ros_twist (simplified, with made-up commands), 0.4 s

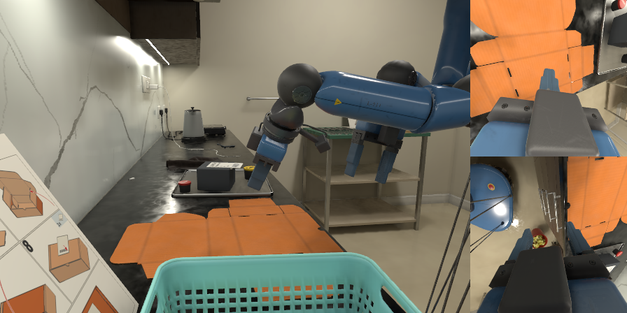R 375 153 989, 23 11 -97, 88 40 26, 70. L 605 286 991, 40 -30 -86, 0 -94 33, 0. Base. Camera 472 919 1167, 27 -95 -18, -96 -27 -1

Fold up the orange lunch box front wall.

right_twist: {linear: {x: 0.000, y: 0.001, z: 0.000}, angular: {x: 0.00, y: 0.00, z: 0.00}}
right_gripper: {position: 0.070}
left_twist: {linear: {x: 0.000, y: 0.000, z: 0.000}, angular: {x: 0.00, y: 0.00, z: 0.00}}
left_gripper: {position: 0.000}
cmd_vel: {linear: {x: 0.009, y: 0.040}, angular: {z: -0.111}}
